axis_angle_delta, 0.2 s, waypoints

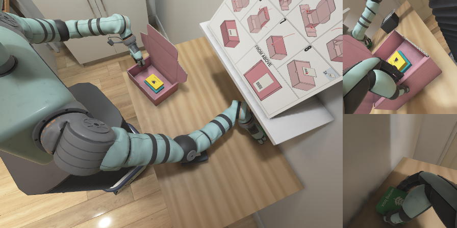R 595 -555 762, 53 -26 -81, -43 -90 0, 53, tips 13 4 105, 18 70 105, 3 70 106. L 431 108 799, 0 0 -100, 1 100 0, 4, tips 13 -31 104, 19 -47 105, 3 -48 105. Base. Camera 147 -422 1506, 27 27 -92, 72 -70 1

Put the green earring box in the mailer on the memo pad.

right position: -2.4 1.0 1.8; rotation: -0.03 -0.77 -0.64 0.4; gripper: 3.5; thumb: 0.1 2.0 -0.2; index: -0.1 -1.1 -0.1; middle: 0.0 -0.6 -0.1
left position: 0.0 0.1 0.0; rotation: -0.96 0.23 -0.15 0.4; gripper: 0.0; thumb: 0.4 -2.8 -1.5; index: -0.3 1.9 -1.0; middle: 0.1 1.0 -0.5
base: 0.0 0.0 0.0
